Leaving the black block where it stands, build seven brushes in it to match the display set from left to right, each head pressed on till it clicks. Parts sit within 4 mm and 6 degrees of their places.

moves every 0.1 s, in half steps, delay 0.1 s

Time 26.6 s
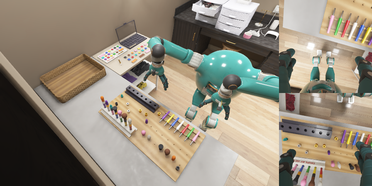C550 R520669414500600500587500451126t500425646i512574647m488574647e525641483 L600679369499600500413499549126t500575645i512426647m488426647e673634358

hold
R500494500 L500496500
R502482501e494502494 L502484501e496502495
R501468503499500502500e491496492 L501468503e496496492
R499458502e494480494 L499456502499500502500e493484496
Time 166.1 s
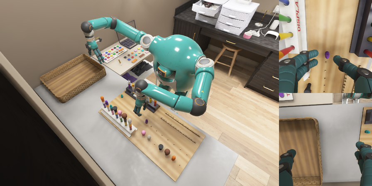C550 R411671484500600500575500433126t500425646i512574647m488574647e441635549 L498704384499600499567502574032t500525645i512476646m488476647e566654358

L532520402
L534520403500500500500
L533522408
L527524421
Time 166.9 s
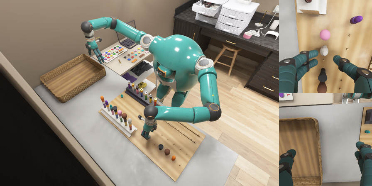C550 R411671484500600500575500433126t500425646i512574647m488574647e441635549 L509713351499600500566501575032t500525645i512476646m488476647e584657353

hold
L500522500
L500546500
L500560500
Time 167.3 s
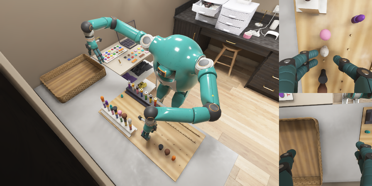C550 R411671484500600500575500433126t500425646i512574647m488574647e441635549 L509716351499600500567501575032t500525645i512476646m488476647e584658353

L500558500t500497500i500503500m500504500
L500548503t500496500i500504500m500505500
L499532502m500505500
L500518500t500496501i500504501m500505500
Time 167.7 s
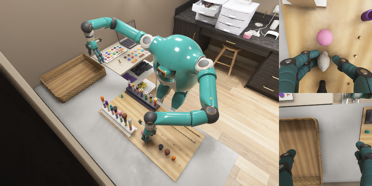C550 R411671484500600500575500433126t500425646i512574647m488574647e441635549 L509727351499600500567501575026t500523645i512479646m488479647e584664353

Lt500496501i500504501m500505500
Lt500495500i500505500m500505500
Lt500494500i500506500m500505500
Lt500494500i500506500m500505500
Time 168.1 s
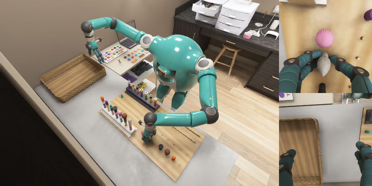C550 R411671484500600500575500433126t500425646i512574647m488574647e441635549 L509729351499600500567501575016t500518646i512484647m488485647e584665353

Lt500495500i500506500m500506500
L500498500t500496498i500504498m500504498
L500488500t500487494i500511495m500510495
L500474500t500479489i500517492m500516492
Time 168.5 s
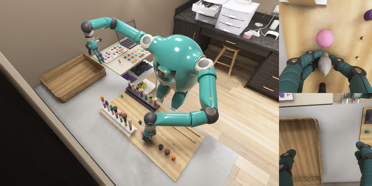C550 R411671484500600500575500433126t500425646i512574647m488574647e441635549 L509728351499600500567501575010t500514646i512487647m488487647e584665353

L501450506t500476487i500519491m500518491e503468497
L503430513
L506424534499500502500t500479489m500517493
L512430557i500519491
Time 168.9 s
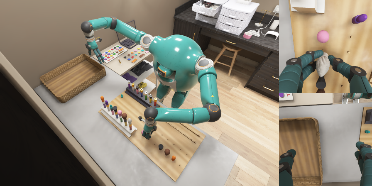C550 R411671484500600500575500433126t500425646i512574647m488574647e441635549 L509716353499600499567501575006t500512644i512487646m488489645e585659353

L517440574
L519452583498500499500
L517458589
L520464592500500500500
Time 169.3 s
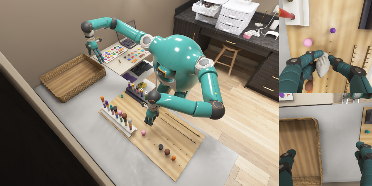C550 R411671484500600500575500433126t500425646i512574647m488574647e441635549 L513704370498600498567503575006t500512644i512488646m488489646e587653353

L520466592
L520468592500500500500
L519470593
L519472593500500500500e463474511
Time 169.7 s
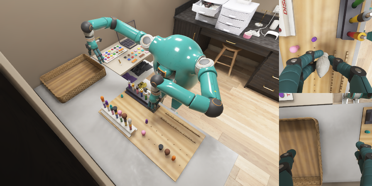C550 R411671484500600500575500433126t500425646i512574647m488574647e441635549 L518696391498600497567504574006t500512644i512488646m488489646e583649353

L518478591
L518486582
L514506558
L507522532500500500500
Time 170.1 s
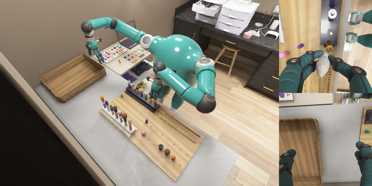C550 R411671484500600500575500433126t500425646i512574647m488574647e441635549 L522692408497600497567504574006t500512644i512488646m488489646e574644356

L503518513
hold
hold
L497502497497500503500
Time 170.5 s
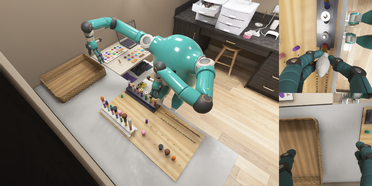C550 R411671484500600500575500433126t500425646i512574647m488574647e441635549 L523696412498600496567504574006t500512644i512488646m488489646e571646357

L497504497493500505500
L500506497493500502500
L500506497
L500508500
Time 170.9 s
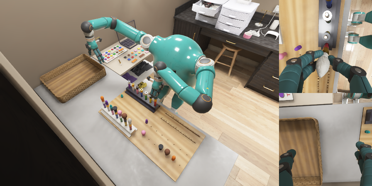C550 R411671484500600500575500433126t500425646i512574647m488574647e441635549 L522697412496600493566508574006t500512644i512488646m488489646e571646357

L500508500
L500508500
L500508500
hold
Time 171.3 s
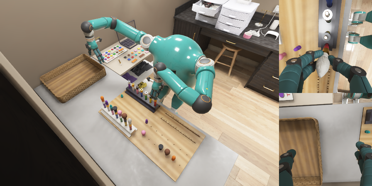C550 R411671484500600500575500433126t500425646i512574647m488574647e441635549 L522698412496600493566508574006t500512644i512488646m488489646e570647357

hold
L500506500
L501510498
L501512498
L500514500
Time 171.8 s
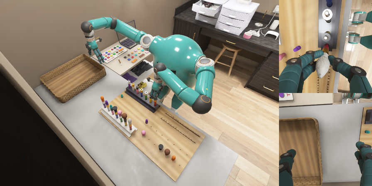C550 R411671484500600500575500433126t500425646i512574647m488574647e441635549 L522699412495600493566509574006t500512644i512488646m488490646e570647357

L500516500
L501518498
hold
Li500520491m500514494
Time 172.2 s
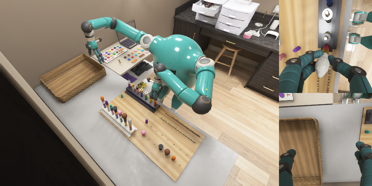C550 R411671484500600500575500433126t500425646i512574647m488574647e441635549 L522700412495600492566509574005t500511644i512487646m488491645e571648357

hold
hold
L501506498503500503500t500490496i500511496m500507497
L504502498503500505500t500501500i500501500m500501500
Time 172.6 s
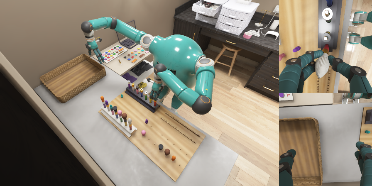C550 R411671484500600500575500433126t500425646i512574647m488574647e441635549 L522700412495600493566509574004t500511644i512487646m488492645e571648357

L504500498502500504500t500501500i500499500m500499500
Lt500502500i500498500m500497500
L498502499502500501500t500502500i500497500m500496500
L498506499t500508500i500492500m500489501
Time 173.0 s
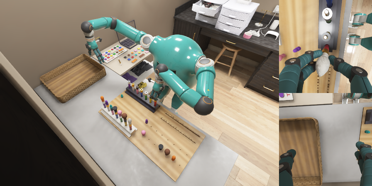C550 R411671484500600500575500433126t500425646i512574647m488574647e441635549 L523700412492600494566510574009t500514644i512485647m488490645e573649356

L498520499504500495500t500515501i500487500m500482501
L496534499506500492500t500512501i500490500m500486501
L496540499508500491500t500506501i500495500m500493501
L496540499508500491500m500498500e497520500
